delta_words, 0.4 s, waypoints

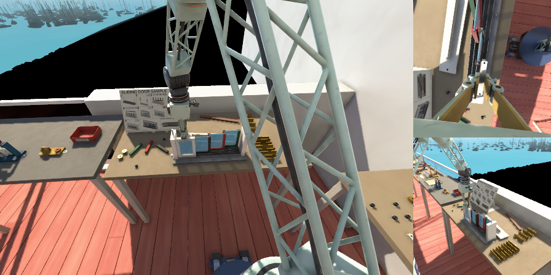R -120 597 629, 0 100 1, 7 1 -100, 15. Base. Camera 783, 0 69 72, 100 0 0

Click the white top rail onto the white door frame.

R up 4 tipaway 0 close 15
